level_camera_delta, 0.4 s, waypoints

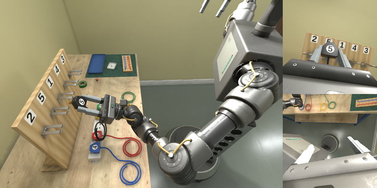R 373 223 825, -35 90 -26, -38 12 92, 110. L -205 406 332, -90 -44 -7, -8 0 100, 49. Camera 739, 2 72 69, 100 -3 0

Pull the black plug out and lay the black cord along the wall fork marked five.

R500500500 L495500500500500504487
